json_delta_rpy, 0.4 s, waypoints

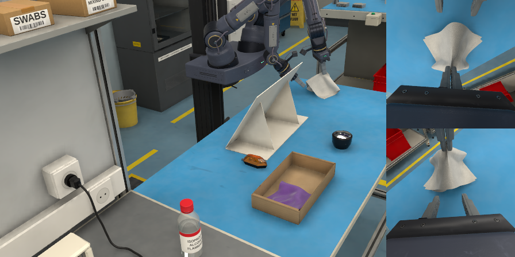R 421 32 65, 50 50 -71, 70 -71 0, 51. L 506 114 112, 16 17 -97, -71 71 1, 2. Base. Camera 1250 -1804 880, -58 67 -47, 78 62 -8

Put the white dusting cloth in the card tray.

{"right": {"position": {"x": -3.1, "y": -6.1, "z": -19.9}, "rotation": {"roll": 0.5, "pitch": -0.8, "yaw": 0.0}, "grip": 0.42}, "left": {"position": {"x": 0.0, "y": 0.0, "z": 0.1}, "grip": 0.00}, "base": {"forward": 0.0, "left": 0.2, "turn_left": 0.0}}
